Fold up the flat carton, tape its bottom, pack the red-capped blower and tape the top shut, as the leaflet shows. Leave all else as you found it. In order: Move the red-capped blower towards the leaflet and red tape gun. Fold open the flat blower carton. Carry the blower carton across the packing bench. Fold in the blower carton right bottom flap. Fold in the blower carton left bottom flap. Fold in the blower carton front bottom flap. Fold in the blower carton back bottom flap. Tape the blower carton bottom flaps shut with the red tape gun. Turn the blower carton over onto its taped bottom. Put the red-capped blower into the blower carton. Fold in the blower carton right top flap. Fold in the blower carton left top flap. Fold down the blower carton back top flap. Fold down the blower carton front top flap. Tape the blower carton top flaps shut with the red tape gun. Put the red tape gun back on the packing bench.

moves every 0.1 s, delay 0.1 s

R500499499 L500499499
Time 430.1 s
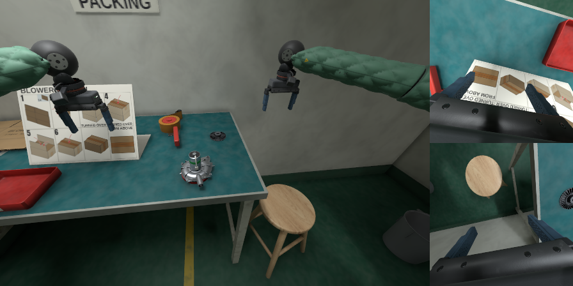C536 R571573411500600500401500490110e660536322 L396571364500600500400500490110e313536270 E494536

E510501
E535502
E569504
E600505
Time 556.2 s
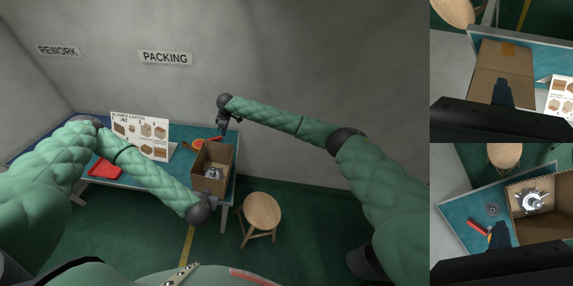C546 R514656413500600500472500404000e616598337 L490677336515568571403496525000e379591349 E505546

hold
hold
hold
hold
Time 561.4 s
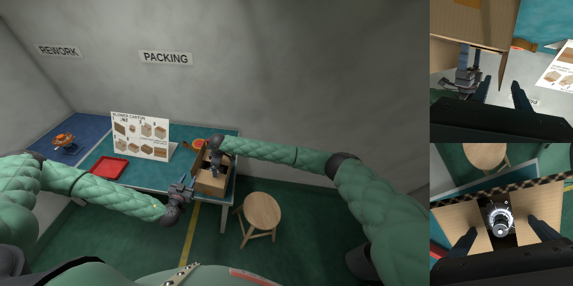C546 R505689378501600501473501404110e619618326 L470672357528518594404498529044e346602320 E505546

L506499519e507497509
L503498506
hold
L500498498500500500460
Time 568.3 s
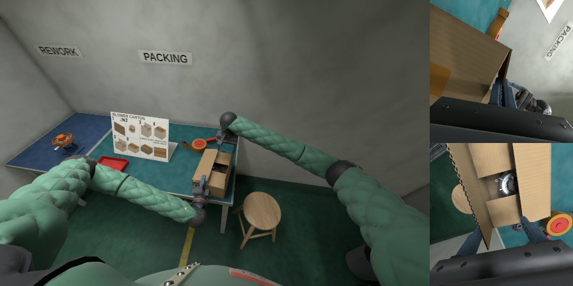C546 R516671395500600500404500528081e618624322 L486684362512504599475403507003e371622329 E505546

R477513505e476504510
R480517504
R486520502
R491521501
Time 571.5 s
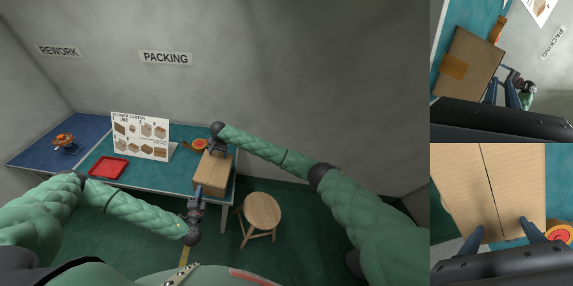C546 R505687399500600500404500528078e607630324 L482683345511504599475403507016e365629318 E505546

L474505506484500501500
L466505508480499501500e464467492
L467505507480499501500e467465494
L468504507480499501500e467463493
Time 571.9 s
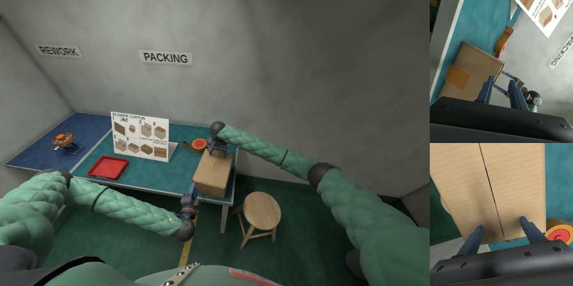C546 R505688399500600500404500528078e607630324 L473685348511522597476406524043e354622315 E505546

L468505507479499501500e467462491
L468505507479499501500e470463490
L467505507479499501500e471461490
L468505506480499501500e474462491
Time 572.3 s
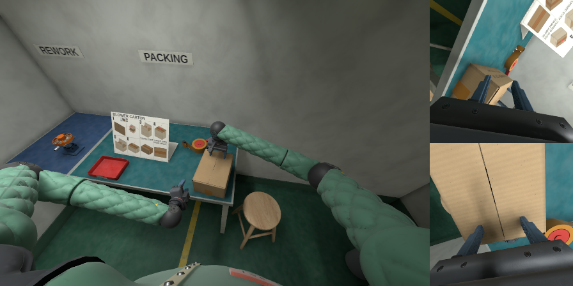C546 R505688399500600500404500528078e607630324 L461687351509546588477415547045e341607311 E505546

L467504506479499501500
L467504505479499501500
L468503506479499501500
L471503508480499501500
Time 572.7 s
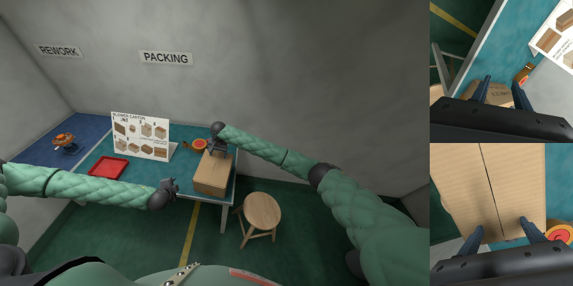C546 R506688399500600500404500528078e607630324 L446690354507573568477434572045e331592306 E505546

L474503512479499501500e493470503
L484503521479498501500
L493502531479498501500
L506502540481498501500
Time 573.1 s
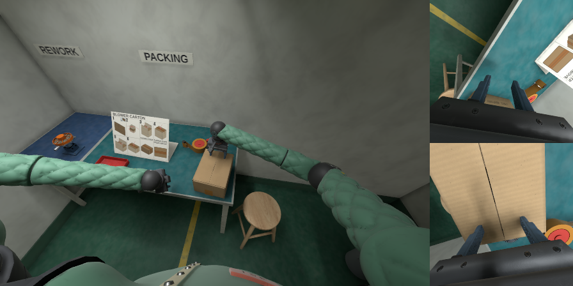C546 R506688399500600500404500528078e608630324 L436692359505588548477454586045e328580306 E505546

L514501547482497501500e532491547
L520500550484497501500e539494551
L522499551485497501500e543497550
L522500548486497501500e543500545
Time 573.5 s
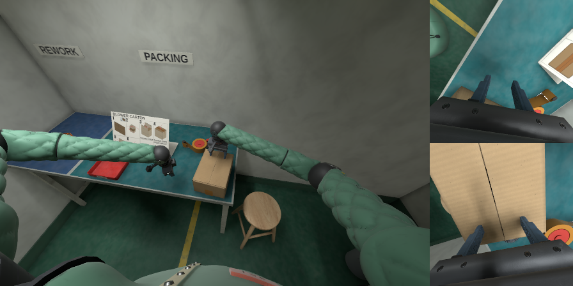C546 R506687399500600500404500528079e608630324 L440693379502598520474481595045e339576323 E505546

L522500549488497501500
L523499552491497501500
L522500551494498501500
L522500553497498501500e546510532
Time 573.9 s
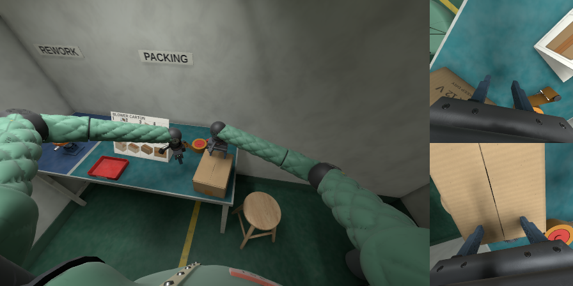C546 R505688398500600500404500528079e607630323 L448694399500600503470497595045e355577338 E505546

L522500554499497500500e547510530
L522499554500497500500e548511528
L522500553501497500500e549514525
L523500553501497500500e553517524
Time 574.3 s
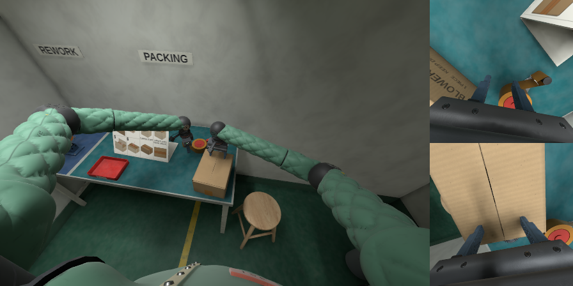C546 R505688398500600500404500528079e607630323 L457694422500600499467501594045e372579349 E505546

L521500549501497501500e554516522
L513499532
hold
L499498499
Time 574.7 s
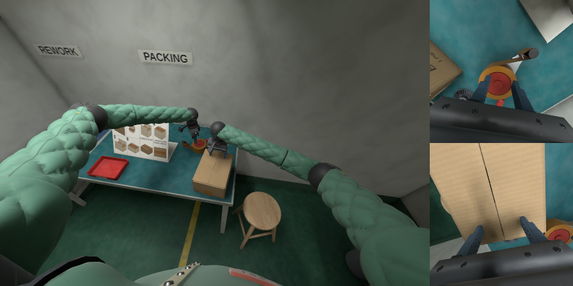C546 R505688398500600500404500528079e607630322 L465695441500600499463501593045e389583356 E505546

hold
hold
hold
R501504497
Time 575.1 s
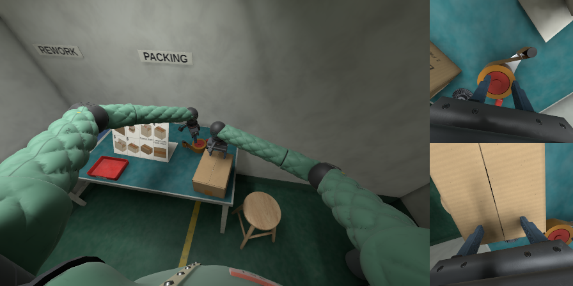C546 R505688398500600500404500528079e607630323 L465695441500600500463500593045e389583356 E505546

R499504496 B502499499
R496504494 B504497499
R493504492 B506495498
R490504491 B507493497
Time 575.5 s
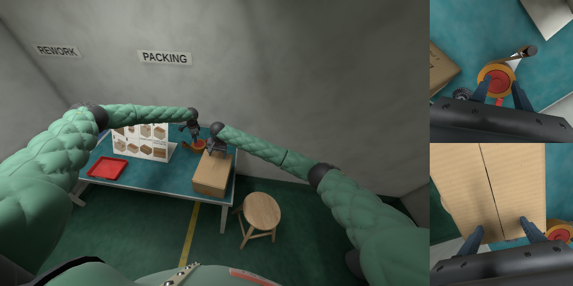C546 R504688398500600500404500528079e607630323 L465695441500600500463500593045e389583357 E505546

R487504490500499500500 B508492496
R486504488 B510491496
R485504487e487502504 B511490496
R484504487499499500500e486503504 B512489495
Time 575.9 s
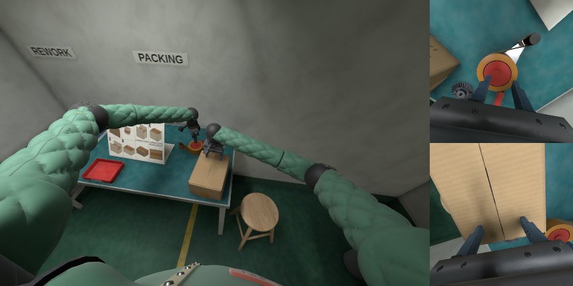C546 R499688395500600500404500528079e604632323 L465695441500600500463500593045e390583357 E505546

R483504486e485505502 B512489495
R483504486500499500500e484506501 B512489495
R484504487500499500500 B511489495
R485504487500499500500 B511490495
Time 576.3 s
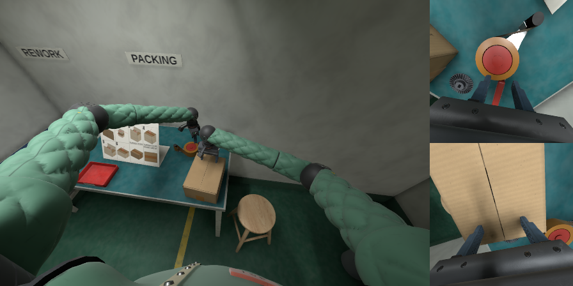C546 R491688390500600500404500526079e600633324 L465695441500600500463500593045e389583356 E505546

R487504488 B510491496
R490504490500499500500 B508492497
R492504492 B506494497
R495504493 B505496498
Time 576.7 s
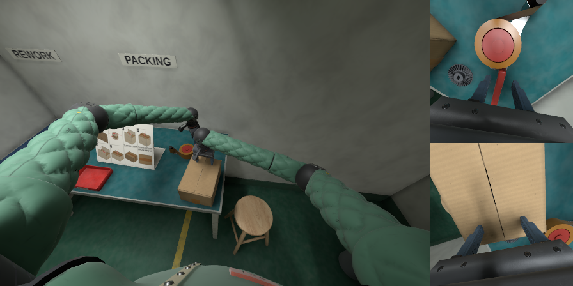C546 R485688386500600500403500525079e596634324 L465695441500600500463500593045e388583356 E505546

R498504495 B503497499
R500504496
hold
hold
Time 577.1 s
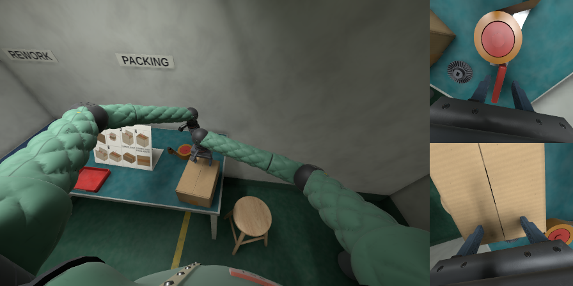C546 R483688384500600500403500525079e594635324 L465695441500600500463500593045e388583356 E505546

R501498499
hold
hold
hold
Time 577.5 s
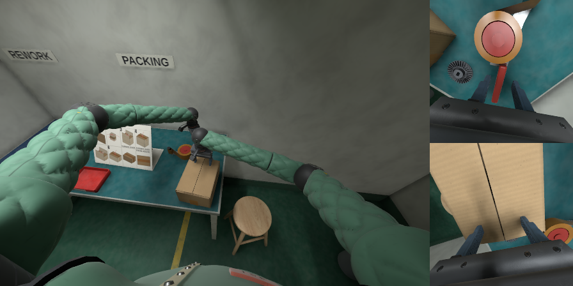C546 R483687385500600500403500525080e594634324 L465695441500600500463500593045e389583356 E505546

hold
hold
L500498498
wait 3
L499516498
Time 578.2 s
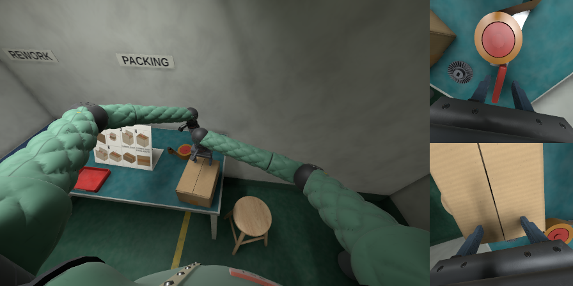C546 R483687385500600500403500525080e594634324 L465695441500600500463500593045e388583356 E505546

L498533498500499500500
L498540497
L500533500e523526500
L500530499e523523501
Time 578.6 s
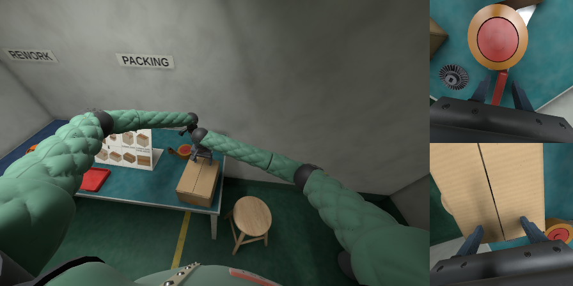C546 R483687385500600500403500525080e594634324 L465706441500600500462500593045e391590355 E505546

L501527499e524523501
L500518498e519518500
hold
hold
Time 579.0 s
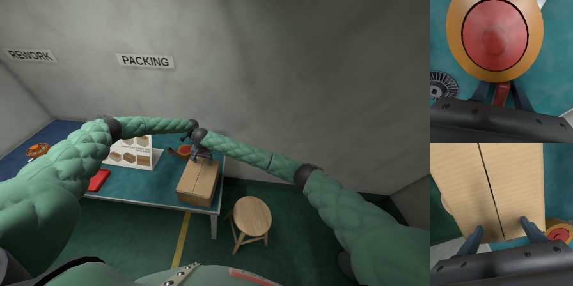C546 R483687385500600500403500525080e594634324 L464717441500600500462500593045e396596355 E505546

hold
L501498499500500500460
L501498499500500500460
L501498499500500500460
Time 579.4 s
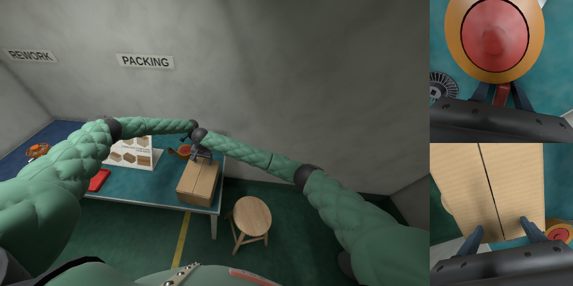C546 R483687385500600500403500525080e594634324 L464717441500600500462500593040e396596355 E505546

hold
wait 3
L501495499
L501492499
L501484499
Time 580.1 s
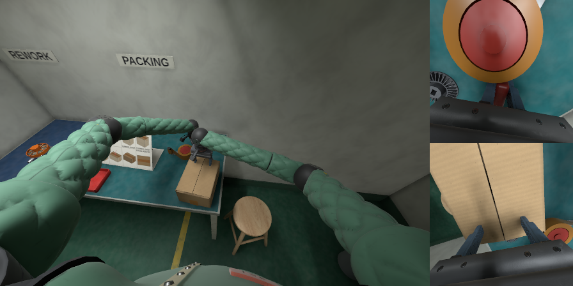C546 R483687385500600500403500525080e594634324 L464717441500600500463500593022e396596355 E505546

L500476499
L500465499
L500460499e498484505
L501471499e504490505
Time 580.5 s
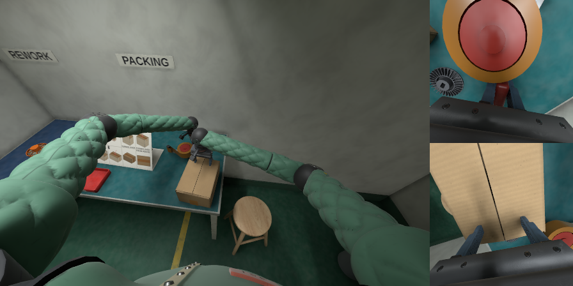C546 R483687384500600500403500525080e594634324 L464711440501600500462500593022e392591355 E505546

L501486499e509499504
hold
hold
R501503498 L503480490497503494500
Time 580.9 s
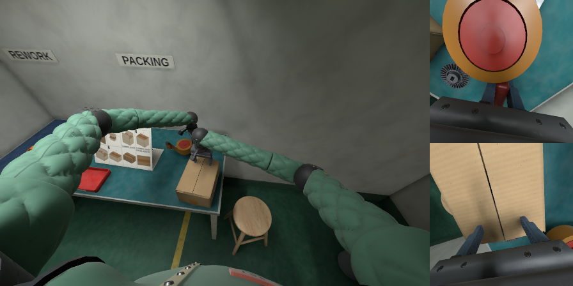C546 R483687385500600500403500525080e594634324 L465702441501600500462500593022e390587355 E505546

R501504498 L505463480495506487500
R501504498 L504451476495507482500e466494485
R500504498 L504451475495507481500e468496484
R501504498 L502448477496506481500e468497482
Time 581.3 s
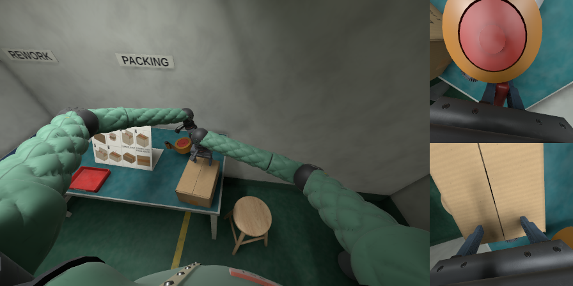C546 R483687384500600500403500525080e594634324 L466691434516599495469510595022e378584350 E505546

R501505498 L500447477497505481500e467499479
R501505498 L496447476498504480500e466499477
R501505498 L494447474499503479500e464503472
L492448471499503479500e464504469
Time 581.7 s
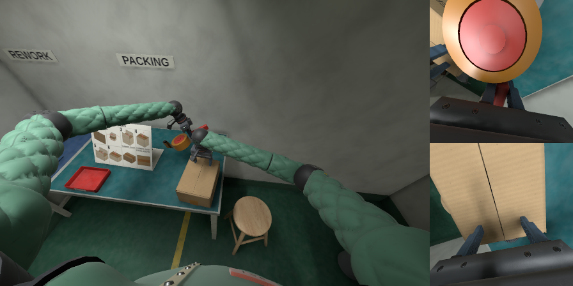C546 R483688385500600500403500525080e595635324 L466671425541590490480520596022e361581341 E505546

L491451468499503480500e467505469
L491454464500503480500e467506466
L492458461501503480500e469509464
L493463456501504480500e472510464
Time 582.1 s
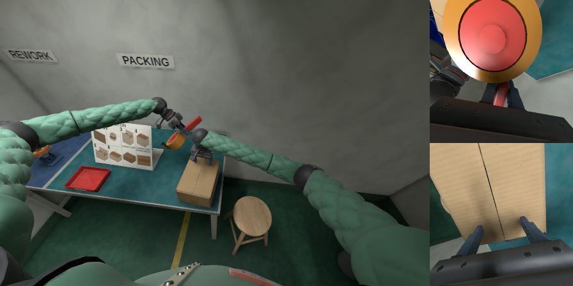C546 R484687385500600500403500525080e595635324 L462651413565575488490525596022e345582327 E505546

L494468453501505480500e474509464
L495471450502505480500e476508464
L496474447503506480500e478510463
L497477443504506480500e479509462
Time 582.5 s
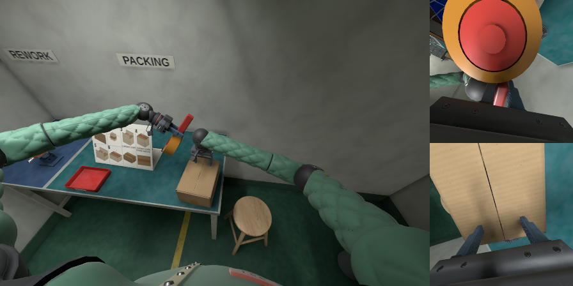C546 R484688385500600500403500525080e595635325 L460640398581557485501524597022e332584310 E505546

L498480441505506481500e480507462
L498483441506505482500e482505463
L499487440507505483500e484504464
L499490439507505483500e486502466
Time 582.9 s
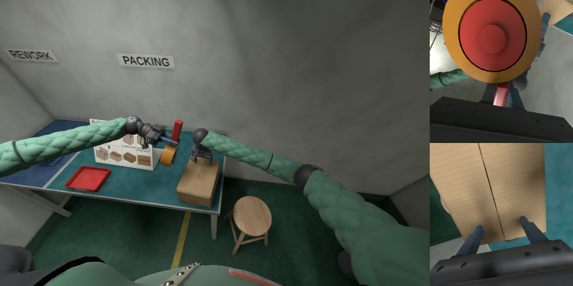C546 R484687385500600500403500525080e595635325 L458631375592534482514516598022e322585293 E505546

L500492438508504484500e488500468
L500495439509504485500e489499470
L500497441509503487500e491500472
L500500452508502490500e494505475
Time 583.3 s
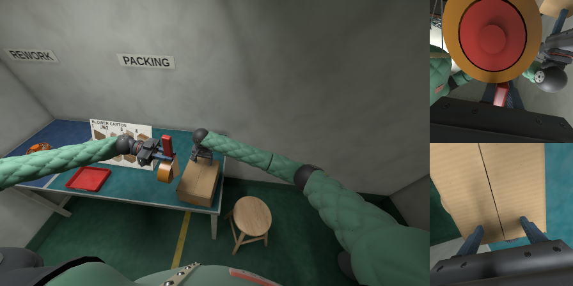C546 R484688386500600500403500525080e596635325 L457628348597512478522498598022e315584278 E505546

L500501463507501493500e497510478
L501502470506501494500e499512482
L501502470506501494500e499512482
L501504467507501494500e498510480
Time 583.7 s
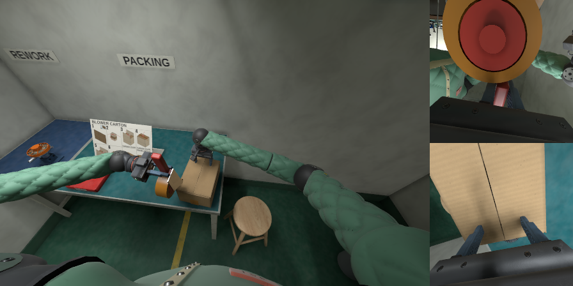C546 R484688386500600500403500525080e595635326 L457629332597502477523485596022e313585268 E505546

L501507463508501494500e498510478
L502510461510500494500e499508480
L503516457513500494500e498506481
L504523453516500495500e499505483
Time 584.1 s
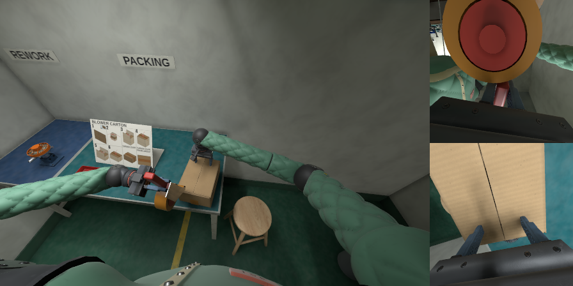C546 R484688386500600500403500525080e595635326 L457633318597496477521471593022e311588259 E505546

L506530454517500496500e501510485
L508537457519499497500e503517485
L510543465520499498500e507527486
L512546472520499499500e511538480
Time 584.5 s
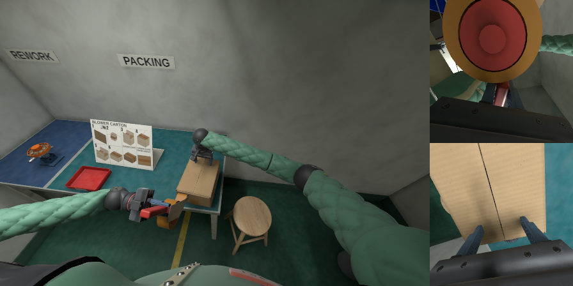C546 R484688386500600500403500525080e595635326 L459645300597495477518448584022e311591252 E505546

L516548479519500500500e518553470
L518551483518500500500e525563460
L513535490513500500500e521546470
L506514495
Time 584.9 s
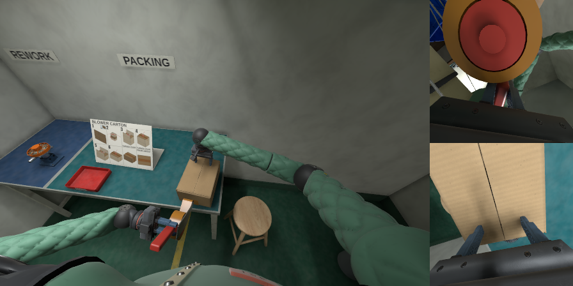C546 R484688386500600500403500525080e595635326 L464666290597500477516427567022e317610240 E505546

L502501499
hold
L501498500501500500500
hold
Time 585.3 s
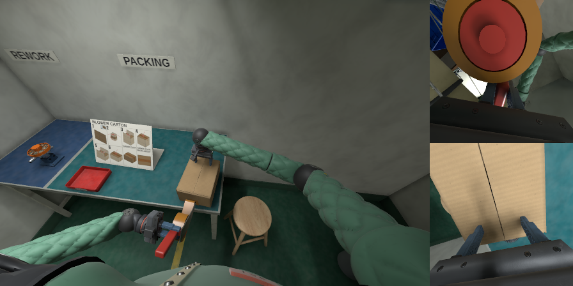C546 R484688387500600500403500525080e595635326 L465670290597501477516424563022e320615236 E505546

hold
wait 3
L501508500503500499500e508514491
L502518500505499498500e515526481
L502523500506499498500e519532476
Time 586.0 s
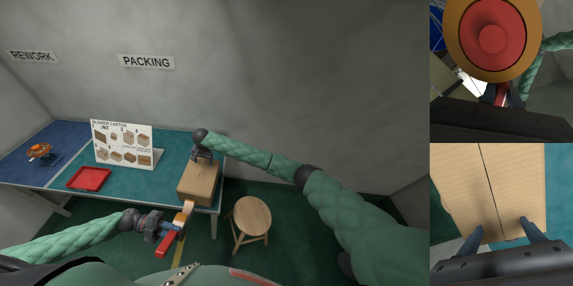C546 R484688387500600500403500525080e595635326 L465671290597501477516423562022e320617235 E505546

L502523500506500499500e521531477
L502523500506500499500e523531477
L503521502506500499500e524531478
L504513509e523529485
